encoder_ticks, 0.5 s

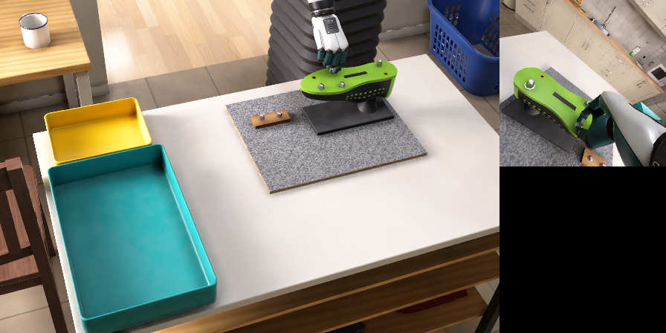R joints 22 23 101 19 -85 9, 532 -360 1010, 0 1 -100, 100 -9 0, 0, tips 13 36 123, 19 56 125, 7 45 63, -10 43 56, -22 42 51. Torso joints 442. Base. Camera 1707 -1241 2097, -62 34 -71, 45 89 4
2299,2313,3195,2268,1078,2150,0,13,36,123,19,56,125,7,45,63,-10,43,56,-22,42,51,442,0,0,2048

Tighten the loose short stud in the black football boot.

2299,2293,3198,2216,1066,2188,0,18,58,116,20,32,115,7,44,62,-10,44,56,-22,42,51,442,0,0,2048
